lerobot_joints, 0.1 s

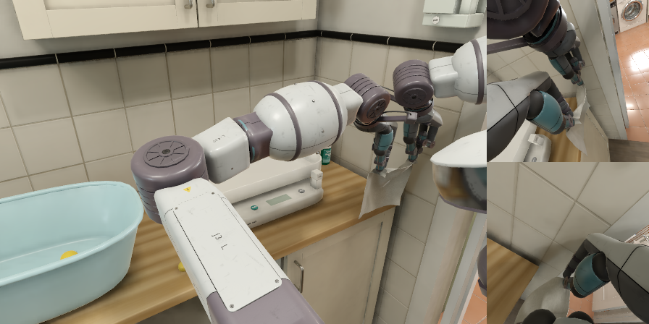R joints 17 123 21 121 89 -97 130, 591 -480 211, 3 0 -100, 1 -100 0, 0, tips 20 50 151, 26 66 153, 9 56 78. L joints 133 5 -82 97 79 -59 36, 605 -360 213, -1 -13 -99, -45 89 -11, 0, tips 21 -46 154, 25 -63 155, 9 -56 79. Torso joints 325. Camera 82 358 625, 78 -44 -44, -50 -86 -3
{"right_j1.pos": 17.1, "right_j2.pos": 123.5, "right_j3.pos": 20.6, "right_j4.pos": 120.8, "right_j5.pos": 88.5, "right_j6.pos": -97.2, "right_j7.pos": 130.3, "right_grip.pos": 0, "right_thumb_x.pos": 20.0, "right_thumb_y.pos": 49.8, "right_thumb_z.pos": 151.1, "right_index_x.pos": 26.1, "right_index_y.pos": 66.1, "right_index_z.pos": 152.9, "right_middle_x.pos": 8.8, "right_middle_y.pos": 56.0, "right_middle_z.pos": 78.4, "left_j1.pos": 132.6, "left_j2.pos": 5.0, "left_j3.pos": -82.1, "left_j4.pos": 97.1, "left_j5.pos": 79.2, "left_j6.pos": -58.8, "left_j7.pos": 36.0, "left_grip.pos": 0, "left_thumb_x.pos": 21.3, "left_thumb_y.pos": -46.3, "left_thumb_z.pos": 153.5, "left_index_x.pos": 25.3, "left_index_y.pos": -62.7, "left_index_z.pos": 154.5, "left_middle_x.pos": 8.7, "left_middle_y.pos": -56.0, "left_middle_z.pos": 78.9, "t1.pos": 325.2}

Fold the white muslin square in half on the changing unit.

{"right_j1.pos": 16.9, "right_j2.pos": 123.6, "right_j3.pos": 20.6, "right_j4.pos": 120.7, "right_j5.pos": 88.5, "right_j6.pos": -97.1, "right_j7.pos": 130.2, "right_grip.pos": 0, "right_thumb_x.pos": 24.1, "right_thumb_y.pos": 66.4, "right_thumb_z.pos": 144.4, "right_index_x.pos": 27.7, "right_index_y.pos": 50.7, "right_index_z.pos": 146.6, "right_middle_x.pos": 8.8, "right_middle_y.pos": 56.4, "right_middle_z.pos": 78.1, "left_j1.pos": 132.6, "left_j2.pos": 5.0, "left_j3.pos": -82.1, "left_j4.pos": 97.0, "left_j5.pos": 79.3, "left_j6.pos": -58.8, "left_j7.pos": 35.9, "left_grip.pos": 0, "left_thumb_x.pos": 24.4, "left_thumb_y.pos": -71.7, "left_thumb_z.pos": 143.7, "left_index_x.pos": 30.3, "left_index_y.pos": -39.3, "left_index_z.pos": 143.8, "left_middle_x.pos": 8.7, "left_middle_y.pos": -56.1, "left_middle_z.pos": 79.0, "t1.pos": 325.2}
